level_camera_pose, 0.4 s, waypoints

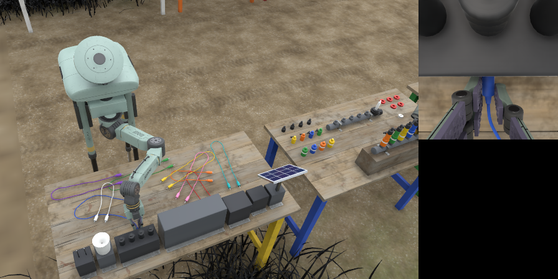R -237 1516 889, 10 97 -21, -91 0 -41, 14. Base. Camera 2399, 5 71 71, 100 -7 0
R441879472510597479409500459014 B500500500

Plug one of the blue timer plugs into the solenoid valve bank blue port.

R441879473509597480409500458026 B499500500
